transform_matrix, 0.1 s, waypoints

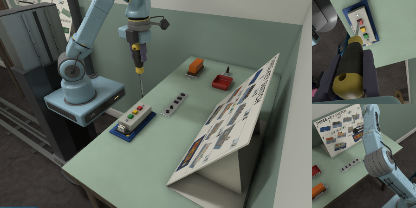R 496 -25 249, 3 0 -100, 99 -15 3, 32. Camera 856 -500 513, -44 67 -61, 84 54 -2
matrix: 0.151 0.988 0.030 0.496 0.989 -0.151 0.000 -0.025 0.005 0.030 -1.000 0.249; gripper: 0.032

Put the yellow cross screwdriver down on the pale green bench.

matrix: 0.506 0.852 0.135 0.495 0.859 -0.511 0.004 -0.050 0.072 0.114 -0.991 0.226; gripper: 0.000
